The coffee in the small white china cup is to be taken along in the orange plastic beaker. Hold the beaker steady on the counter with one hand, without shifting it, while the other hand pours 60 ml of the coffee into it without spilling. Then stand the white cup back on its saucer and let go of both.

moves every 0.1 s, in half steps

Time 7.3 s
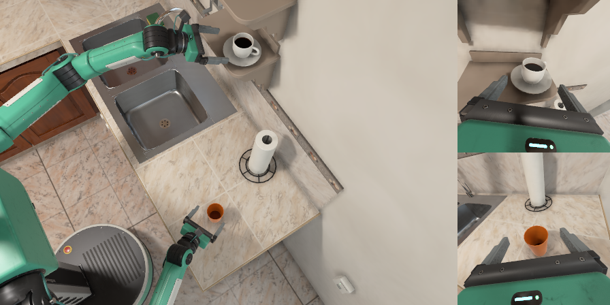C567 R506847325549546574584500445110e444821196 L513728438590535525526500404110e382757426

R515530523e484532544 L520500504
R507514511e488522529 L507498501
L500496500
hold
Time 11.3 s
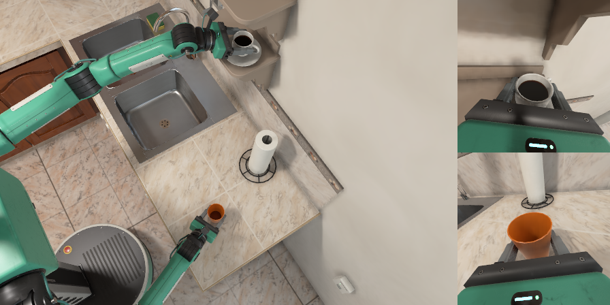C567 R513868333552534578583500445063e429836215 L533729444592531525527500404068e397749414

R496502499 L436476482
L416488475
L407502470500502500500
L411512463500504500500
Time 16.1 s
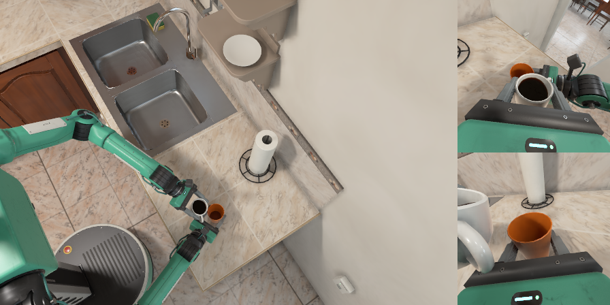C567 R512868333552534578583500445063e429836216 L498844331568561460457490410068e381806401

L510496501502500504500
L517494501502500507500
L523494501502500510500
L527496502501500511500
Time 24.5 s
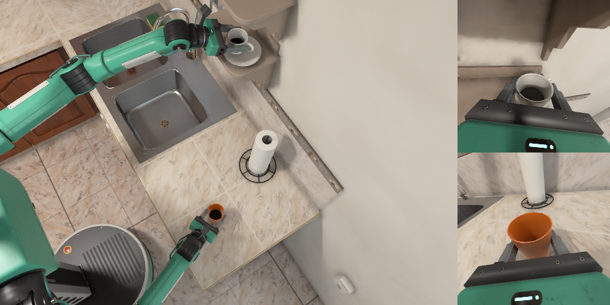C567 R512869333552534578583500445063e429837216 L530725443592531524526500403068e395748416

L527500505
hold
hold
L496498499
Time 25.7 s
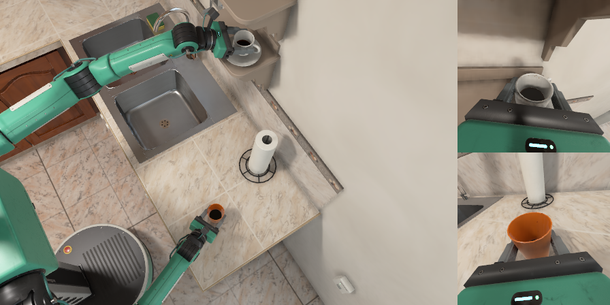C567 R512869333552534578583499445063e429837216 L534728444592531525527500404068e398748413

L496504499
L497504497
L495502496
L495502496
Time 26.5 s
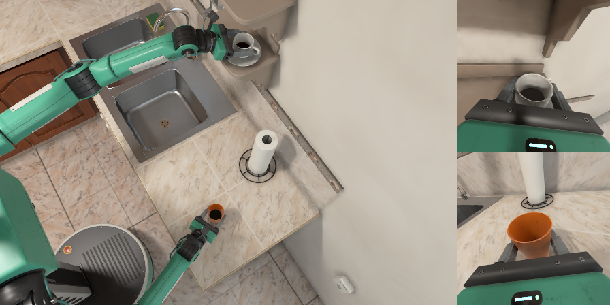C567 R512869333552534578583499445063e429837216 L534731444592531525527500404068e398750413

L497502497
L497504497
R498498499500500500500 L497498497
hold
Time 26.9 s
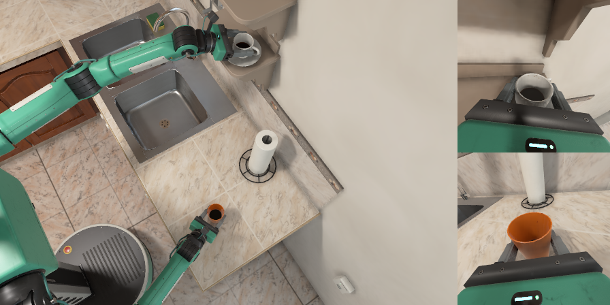C567 R512869333552534578583499445063e429836216 L534731444592531525526500404068e398750413

hold
hold
hold
L496498499
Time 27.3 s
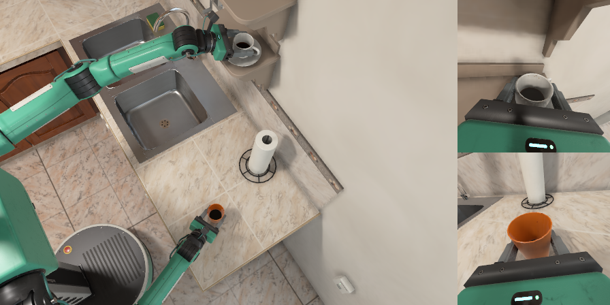C567 R512868333552534578583499445063e429836216 L534731444592531525527501404068e398750413

R498498499500500500540 L496498499500500500540
R497498500500500500540 L496498499500500500540
R497496500500500500540 L497498497500500500540
R497496500500500500519 L497496497498500499519
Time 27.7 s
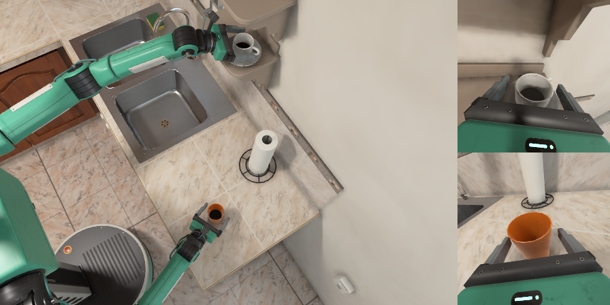C567 R512868333552534578583500445109e429837216 L534731444592531525526501404109e398750413

hold
L496498499500500500500
R495496496e495504506 L491498498
R492494491e487504502 L485496495
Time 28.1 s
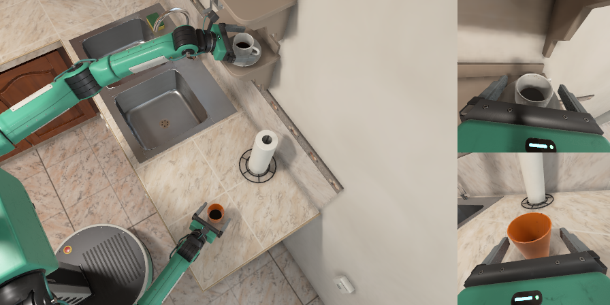C567 R512868333552534578583500445110e428837216 L534731444592531525526500404110e398750414

R486488483 L472494492
R479484472 L459490489
R470480458e465504470 L446488486
R463474448e454504461 L435484481
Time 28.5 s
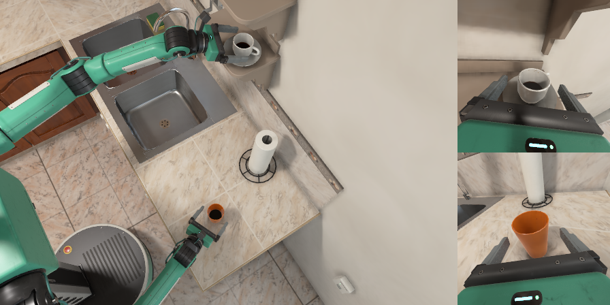C567 R509866328552534578583500445110e422838211 L528730442592531525527500404110e391753419

R458470441e459496449 L423484479
R455466435e463488439 L417482477
R455468435 L419482478
R455470438 L423484479
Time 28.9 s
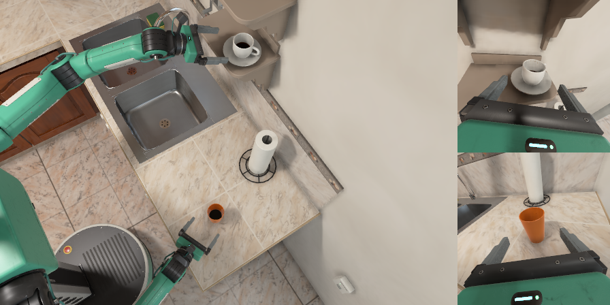C567 R499859313552534578583500445110e412836198 L510727437592530526527500404110e379758428

R463472445 L432484481
R470478456 L443488483
R478484468 L458492488
R484490479 L472494492
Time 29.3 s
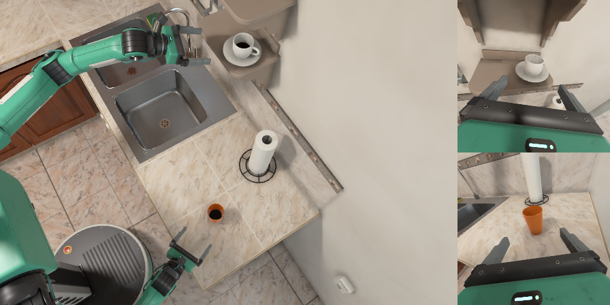C567 R493854303552534578583500445110e406832188 L497724434592530526527500404110e370760432

R492492488 L484494494
R495496493
hold
hold
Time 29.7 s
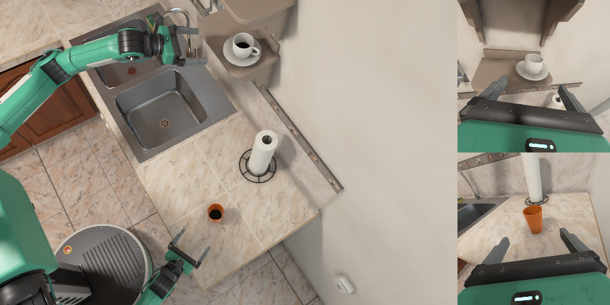C567 R492853302552534578583500445110e405831186 L496724434592531526527500404110e369760433

hold
hold
hold
hold
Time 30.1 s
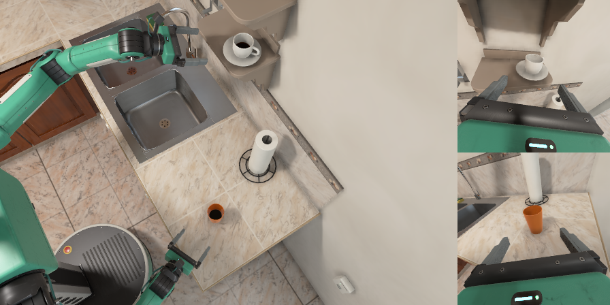C567 R492853302552534578583500445110e405831186 L496724433592531525527500404110e369760433

hold
hold
hold
hold
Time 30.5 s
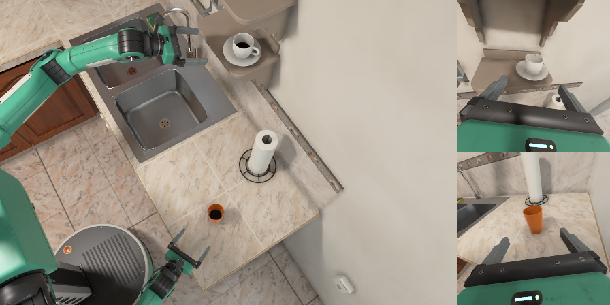C567 R492853302552534578583500445110e405831186 L496724433592531525527500404110e369760433

hold
hold
hold
hold
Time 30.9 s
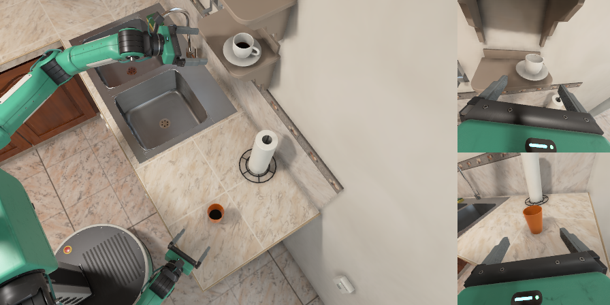C567 R492853302552534578583500445110e405831186 L496724433592531525527500404110e369760433

done
